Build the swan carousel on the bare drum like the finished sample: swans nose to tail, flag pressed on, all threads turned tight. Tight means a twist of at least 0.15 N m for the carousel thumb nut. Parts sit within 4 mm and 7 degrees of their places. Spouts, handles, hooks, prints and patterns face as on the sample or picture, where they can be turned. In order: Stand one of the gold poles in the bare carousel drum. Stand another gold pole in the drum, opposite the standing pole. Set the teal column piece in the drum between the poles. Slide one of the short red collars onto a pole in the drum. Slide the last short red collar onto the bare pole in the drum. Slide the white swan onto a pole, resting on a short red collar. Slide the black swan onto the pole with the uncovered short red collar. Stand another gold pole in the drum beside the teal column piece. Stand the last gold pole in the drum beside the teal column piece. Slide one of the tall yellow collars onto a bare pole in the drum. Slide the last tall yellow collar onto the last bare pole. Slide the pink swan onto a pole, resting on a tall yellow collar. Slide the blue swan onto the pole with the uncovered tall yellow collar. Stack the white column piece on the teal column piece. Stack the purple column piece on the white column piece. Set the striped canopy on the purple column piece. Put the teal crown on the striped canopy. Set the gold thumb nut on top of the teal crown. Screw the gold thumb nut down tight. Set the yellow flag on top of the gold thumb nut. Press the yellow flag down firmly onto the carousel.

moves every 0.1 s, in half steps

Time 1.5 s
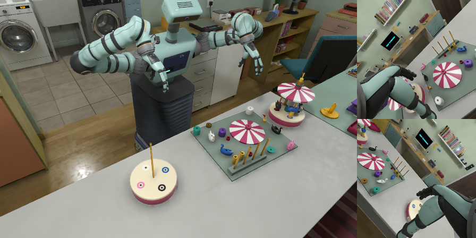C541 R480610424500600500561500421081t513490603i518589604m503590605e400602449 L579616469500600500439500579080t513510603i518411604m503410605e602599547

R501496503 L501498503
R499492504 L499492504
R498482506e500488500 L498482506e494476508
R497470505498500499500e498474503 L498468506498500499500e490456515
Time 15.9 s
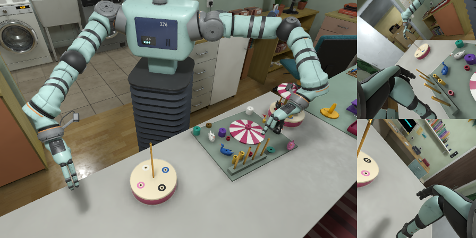C541 R420639342507600493551491415081t513490603i518589604m503590605e398597437 L586636390493600497587507549060t513511603i513412604m505464563e608571469

R493506543542518449500e497480493
R494494537535516451500e499480494
R493484532530514455500e501480496
R494480527525512459500e501482496
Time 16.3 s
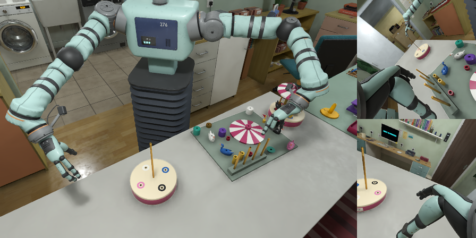C541 R419638350541590516539498408081t513490603i518589604m503590605e397593436 L586636390493600497587507549060t513511603i513412604m505464563e608571469

R493478524520512463500e499486494
R492476519517510468500e502486497
R492478516513508473500e502488497
R494480513510506478500e503492499
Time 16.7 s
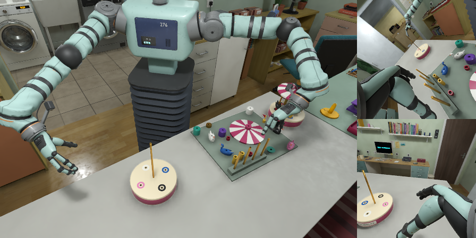C541 R418633353562575522532501405081t513490603i518589604m503590605e396590436 L586636390493600497587507549060t513511603i513412604m505464563e608571469

R495482511506504484500e501492498
R496488509503504488500
R497492508502502494500
hold
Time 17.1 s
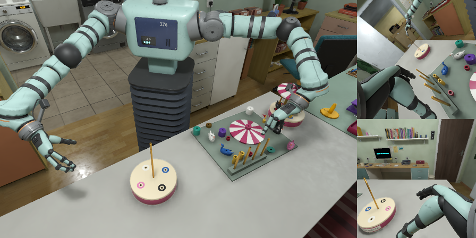C541 R418631354568570522530502405081t513490603i518589604m503590605e396589436 L586636390493600497587507549060t513511603i513412604m505464563e608571469

hold
hold
L499512502498502499500t500499500i500501500
L502528501t500494501i500507500e501548498
L502536501t500490499i500512493e500560500
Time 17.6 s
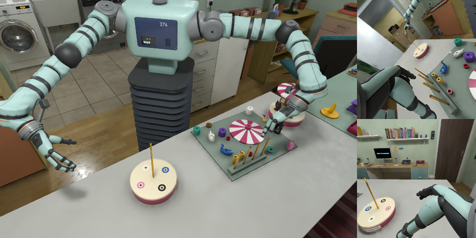C541 R418631354568570522530502405081t513490603i518589604m503590605e396589435 L587640390494600496588507548057t513509604i513415605m505464563e609576469

L501536503t500488495i500512491e499554502
L499520502t500487488i500511487
R498496506 Lt500489488i500510491
L498496503t500489491i500510495
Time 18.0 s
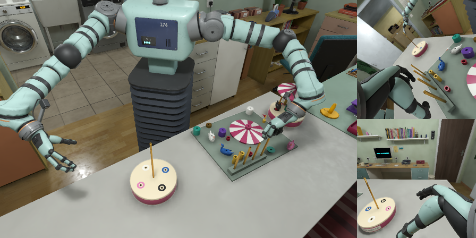C541 R418631353567570523530502405081t513490603i518589604m503590605e395590436 L587645389494600496588507548032t513493595i513432593m505464563e608583470

Lt501489496i501509499
Lt501490498i501511500
Lt501489499i501505500
L499498502i501505500
